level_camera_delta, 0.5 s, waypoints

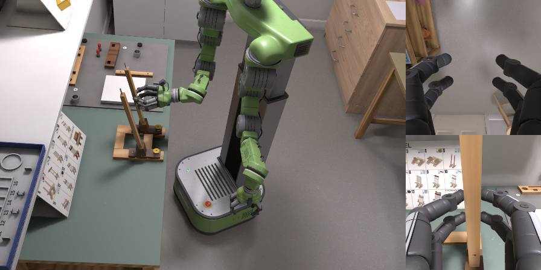R -147 1356 1351, -98 20 -1, -1 -1 100, 16, tips 18 -16 145, 18 15 146, -18 15 146, -18 -17 146. L 319 1535 943, 0 100 0, 100 0 -3, 59, tips 19 38 146, 18 -38 146, -18 -38 146, -18 38 146. Base. Camera 1579, 7 76 65, 100 -10 0

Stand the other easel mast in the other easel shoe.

R502507500500500500504t500497500i500502501m500502501r500498501 L500500500500500500501t500500500i500499500m500500500r500501500 B500500500
